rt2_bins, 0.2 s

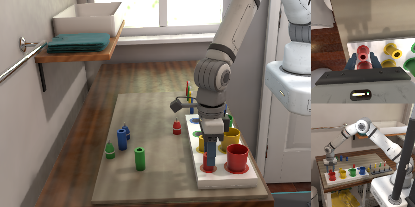R 475 448 78, 1 0 -100, -1 -100 0, 41. Base. Camera 606 1225 570, 0 -92 -40, -100 1 -4

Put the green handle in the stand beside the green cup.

0 132 127 156 128 128 128 159 128 128 128
